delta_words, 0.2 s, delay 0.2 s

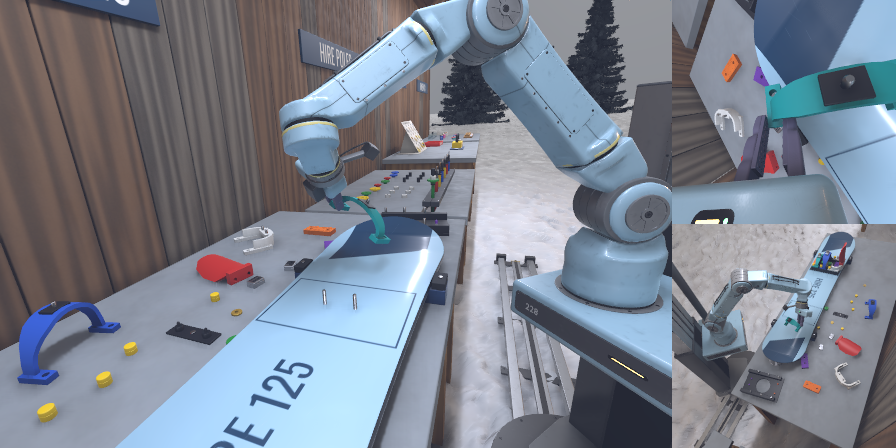R -9 159 649, 17 76 62, 61 42 -68, 17. Base. Camera 325, -2 30 95, 100 7 0

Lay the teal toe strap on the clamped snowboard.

R right 39 down 9 away 12 tipaway 2 ccw 16 tipright 24 close 7 B500500500
